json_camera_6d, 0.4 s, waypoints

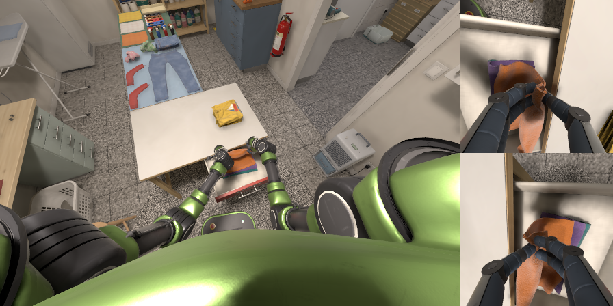R 130 -24 1014, -10 25 96, 51 84 -16, 0, tips 0 -9 144, 12 4 146, -12 5 145. L -57 27 989, -3 24 97, -35 -91 21, 0, tips 0 10 146, 12 -7 147, -12 -6 147. Base. Head -9 63. Camera 1743, 0 -45 -89
{"right": {"position": [0.130, -0.024, 1.014], "rotation": [0.851, -0.478, 0.217, 0.515, 0.841, -0.165], "gripper": 0.000, "thumb": [0.000, -0.009, 0.144], "index": [0.012, 0.004, 0.146], "middle": [-0.012, 0.005, 0.145]}, "left": {"position": [-0.057, 0.027, 0.989], "rotation": [-0.938, 0.329, -0.110, -0.345, -0.914, 0.212], "gripper": 0.000, "thumb": [0.000, 0.010, 0.146], "index": [0.012, -0.007, 0.147], "middle": [-0.012, -0.006, 0.147]}, "base": [0.000, 0.000, 0.000], "head": [-0.152, 1.100]}

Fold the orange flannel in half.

{"right": {"position": [0.127, -0.030, 1.027], "rotation": [0.852, -0.478, 0.213, 0.513, 0.843, -0.160], "gripper": 0.000, "thumb": [0.000, 0.016, 0.129], "index": [0.012, -0.016, 0.135], "middle": [-0.012, -0.013, 0.136]}, "left": {"position": [-0.060, 0.022, 1.002], "rotation": [-0.938, 0.329, -0.108, -0.344, -0.917, 0.203], "gripper": 0.000, "thumb": [0.000, -0.019, 0.128], "index": [0.012, 0.016, 0.135], "middle": [-0.012, 0.016, 0.134]}, "base": [0.000, 0.000, 0.000], "head": [-0.152, 1.100]}
